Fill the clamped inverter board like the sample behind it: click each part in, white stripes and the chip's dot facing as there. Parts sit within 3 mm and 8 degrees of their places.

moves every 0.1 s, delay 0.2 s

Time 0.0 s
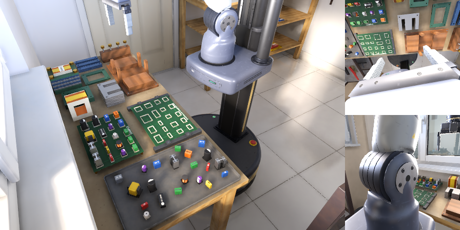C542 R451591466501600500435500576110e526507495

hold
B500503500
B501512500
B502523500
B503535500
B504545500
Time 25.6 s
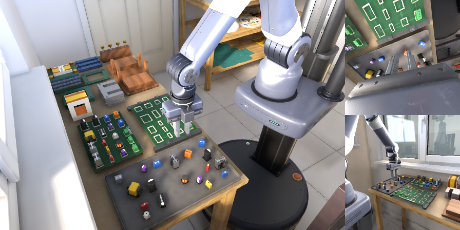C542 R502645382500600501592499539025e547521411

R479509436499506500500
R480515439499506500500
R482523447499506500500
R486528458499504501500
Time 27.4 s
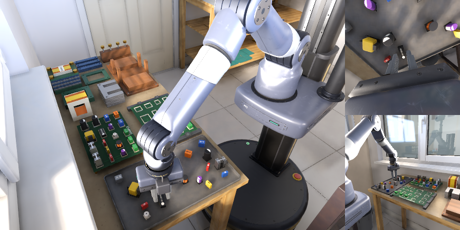C542 R489661342500600500596500526025e536547386

R500509502
R500507501500500500475
hold
hold
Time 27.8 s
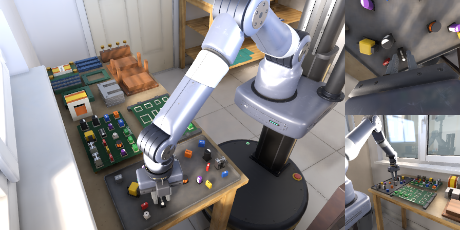C542 R489664343500600500596500526025e535548386

hold
hold
R501491501
R500481502
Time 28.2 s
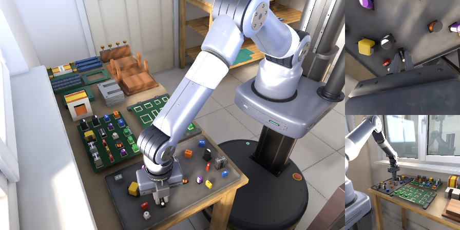C542 R488665342500600500596500526014e535549385

R500472508
R499469517500499500500
R497470534500498500500
R496474550500496500500
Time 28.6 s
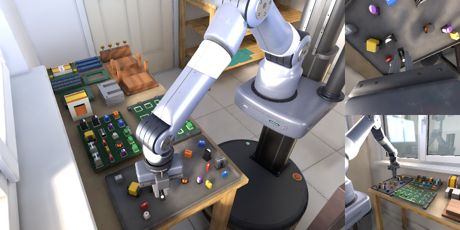C542 R488654346500600500596500527014e537541390

R495480560500495500500
R495487563501495500500
R495492564501495500500
R495494564500495500500
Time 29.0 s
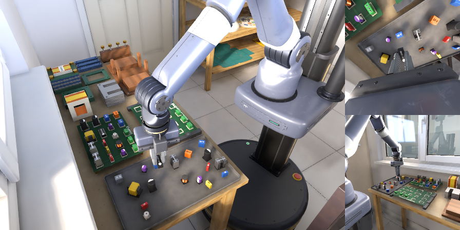C542 R486646366500600499595500532014e539532401

R495497565500495500500
R495500564501496500500
R495504565501495500500
R495506564501495500500
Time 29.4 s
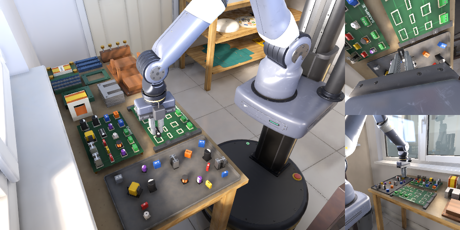C542 R484644394500600499592500539014e539525415

R495510564501495500500
R495515560501496500500
R496521548501497500500
R497524535501497500500
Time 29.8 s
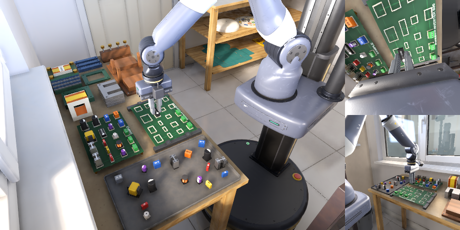C542 R481649424500600499589500546014e535525431

R499522519
R500516506
R500509501
hold
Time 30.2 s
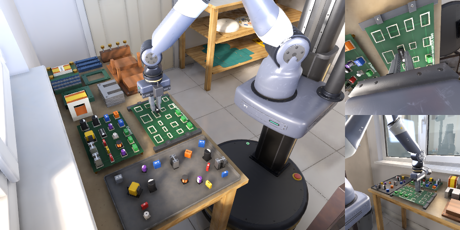C542 R480658434500600500587500549014e529529436

hold
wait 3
R501499499
hold
hold
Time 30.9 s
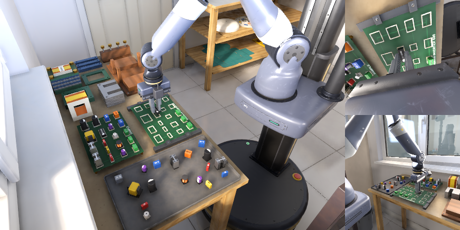C542 R480659434500600500587500549014e528530436

hold
R501503499
R501506499
R501508499
R500508500
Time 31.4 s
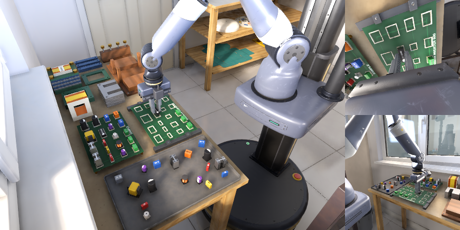C542 R480660434500600500587500549014e528530436

R501510500
R501513500
R501517500
R501519500
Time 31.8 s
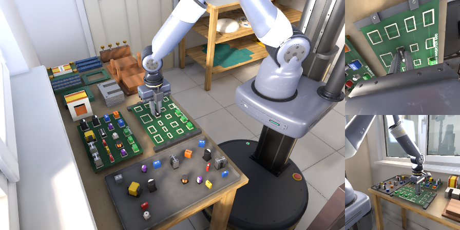C542 R480662434500600500587500549014e526532435

R501519500
hold
hold
R501509500
R501501500
